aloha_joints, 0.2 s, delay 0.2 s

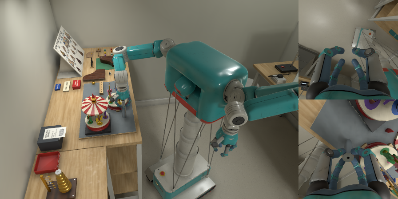R joints 57 54 -56 116 -103 96 1, 399 -221 112, 0 0 -100, -38 -93 0, 22, tips 0 -18 123, 18 0 123, 0 17 124, -18 0 123. L joints 30 133 -25 143 -56 66 -1, 233 387 255, 0 -1 -100, 82 -58 0, 30, tips 0 22 123, 22 0 123, 0 -21 123, -22 0 123. Torso joints 511. Base. Camera 803 692 1010, -41 -64 -65, -85 53 2
[0.521, 2.316, -0.441, 2.494, -0.980, 1.150, -0.024, 0.24, 0.000, 0.022, 0.123, 0.022, 0.000, 0.123, 0.000, -0.021, 0.123, -0.022, 0.000, 0.123, 1.001, 0.948, -0.970, 2.028, -1.789, 1.674, 0.021, 0.17, 0.000, -0.018, 0.123, 0.018, 0.000, 0.123, 0.000, 0.017, 0.124, -0.018, 0.000, 0.123, 0.511, 0.000, 0.000, 0.000]

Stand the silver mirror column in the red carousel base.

[0.521, 2.316, -0.442, 2.494, -0.980, 1.150, -0.025, 0.24, 0.000, 0.022, 0.123, 0.021, 0.000, 0.123, 0.000, -0.021, 0.123, -0.021, 0.000, 0.123, 1.008, 0.950, -0.965, 2.031, -1.780, 1.680, 0.025, 0.05, 0.000, -0.006, 0.117, 0.002, 0.000, 0.115, 0.000, 0.000, 0.114, -0.002, 0.000, 0.115, 0.511, 0.000, 0.000, 0.000]
